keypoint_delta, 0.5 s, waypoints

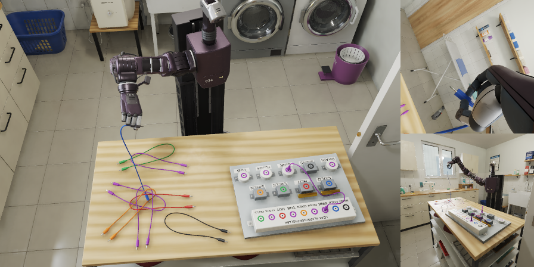R -247 937 750, -22 91 -35, 43 -23 -87, 1, tips 17 29 90, 16 48 91, 5 38 53, -9 36 47, -18 35 42. Base. Camera 1427, -2 79 61, 100 3 0

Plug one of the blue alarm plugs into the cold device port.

R523408513464464452461462462t502516492i503485490m500500500r500500500l501499501 B500500500
